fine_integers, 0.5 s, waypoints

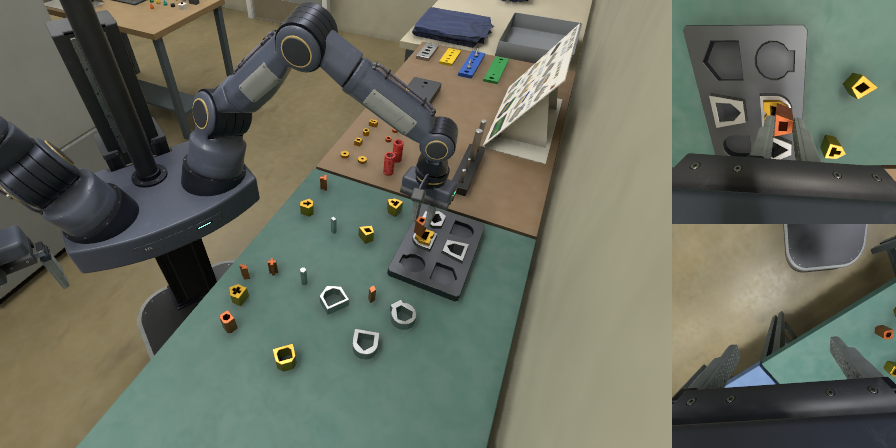R 352 -272 240, 0 0 -100, 0 100 0, 110. L 487 486 102, -1 -1 -100, -91 -41 1, 21. Base. Camera 950 -57 807, -58 38 -72, 55 83 -1
35241,-27210,23980,2,-31400,-7,11000,48704,48609,10236,26313,-17020,-45,2140,0,0,0

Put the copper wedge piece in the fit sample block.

35223,-27224,23973,2,-31405,-11,11000,48991,50195,9510,27115,-15826,-59,48,7,-11,-3
